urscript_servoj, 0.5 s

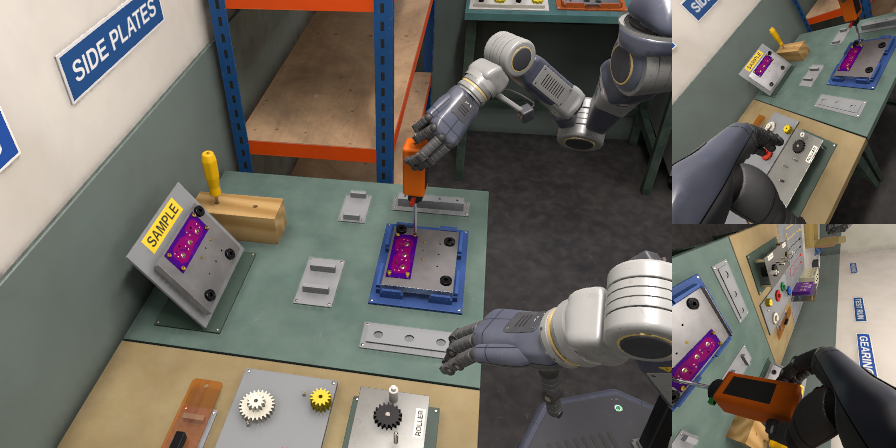R joints 92 41 -67 128 61 -76 -65, 439 -308 226, 63 -33 -71, 47 88 0, 36, tips 15 22 124, 24 73 126, 6 73 126, -11 43 56, -22 42 51. L joints 33 51 -19 99 57 -116 -28, 481 220 252, 0 0 -100, -62 78 0, 96, tips 15 12 123, 21 -106 124, 4 -106 125, -13 -107 122, -28 -104 102. Torso joints 585. Base. Camera 722 635 864, -10 -77 -63, -98 17 -6
servoj([1.6114, 0.7242, -1.1681, 2.2318, 1.0656, -1.3303, -1.1354]) # right
rq_move(159) # right
set_thumb([0.015, 0.022, 0.124]) # right
set_index([0.024, 0.073, 0.126]) # right
set_middle([0.006, 0.073, 0.126]) # right
set_ring([-0.011, 0.043, 0.056]) # right
set_little([-0.022, 0.042, 0.051]) # right
servoj([0.5675, 0.8939, -0.3361, 1.7254, 0.9991, -2.0160, -0.4951]) # left
rq_move(0) # left
set_thumb([0.015, 0.012, 0.123]) # left
set_index([0.021, -0.106, 0.124]) # left
set_middle([0.004, -0.106, 0.125]) # left
set_ring([-0.013, -0.107, 0.122]) # left
set_little([-0.028, -0.104, 0.102]) # left
set_torso([0.585])
set_base([0.000, 0.000, 0.0000])

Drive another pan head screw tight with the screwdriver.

servoj([1.6303, 0.7060, -1.1940, 2.2279, 1.0542, -1.3179, -1.1542]) # right
rq_move(200) # right
set_thumb([0.017, 0.052, 0.115]) # right
set_index([0.023, 0.057, 0.122]) # right
set_middle([0.005, 0.058, 0.121]) # right
set_ring([-0.010, 0.043, 0.056]) # right
set_little([-0.022, 0.041, 0.051]) # right
servoj([0.5677, 0.8915, -0.3372, 1.7254, 0.9975, -2.0142, -0.4967]) # left
set_torso([0.586])
